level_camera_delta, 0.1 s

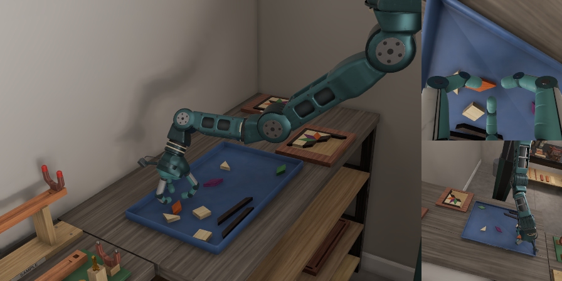R -146 758 1193, -3 100 7, 61 -3 79, 38, tips 0 -28 137, 24 14 136, -23 13 136. Base. Camera 791, -2 43 90, 100 5 0

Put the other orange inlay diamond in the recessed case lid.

R502501479493504497499t500500500i500500500m500500500 B500500500
